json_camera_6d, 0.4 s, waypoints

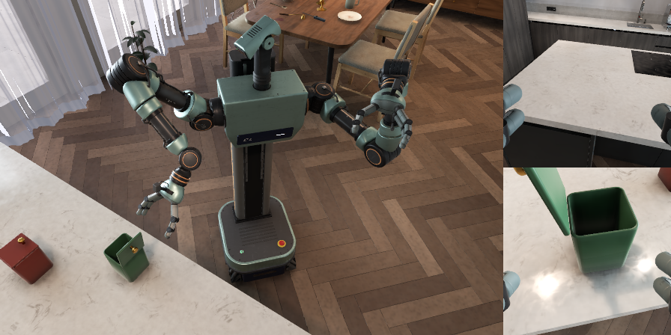R -308 174 1095, -50 86 7, -76 -47 45, 114, tips 0 -67 145, 12 65 147, -12 65 146. L 335 -87 899, -37 83 -43, -93 -28 25, 109, tips 0 64 146, 12 -62 147, -12 -62 147. Camera 1073, 0 -68 -73
{"right": {"position": [-0.308, 0.174, 1.095], "rotation": [-0.425, -0.176, -0.888, -0.756, -0.471, 0.455], "gripper": 0.114, "thumb": [0.000, -0.067, 0.145], "index": [0.012, 0.065, 0.147], "middle": [-0.012, 0.065, 0.146]}, "left": {"position": [0.335, -0.087, 0.899], "rotation": [-0.086, -0.486, -0.869, -0.926, -0.282, 0.250], "gripper": 0.109, "thumb": [0.000, 0.064, 0.146], "index": [0.012, -0.062, 0.147], "middle": [-0.012, -0.062, 0.147]}}

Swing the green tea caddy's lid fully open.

{"done": true}
